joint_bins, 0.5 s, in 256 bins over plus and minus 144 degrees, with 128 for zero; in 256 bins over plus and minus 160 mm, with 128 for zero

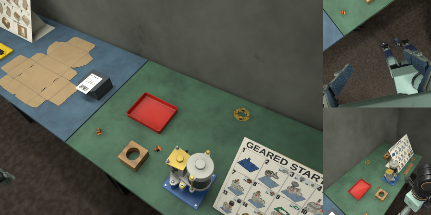R joints -58 -7 -17 117 -2 70 42, 283 211 1211, 0 0 -100, 0 -100 0, 138. Torso joints 442. Base. Camera 487 -271 1719, 31 53 -79, 79 -61 -10

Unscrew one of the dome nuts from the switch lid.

128 128 128 128 128 128 128 255 128 181 89 132
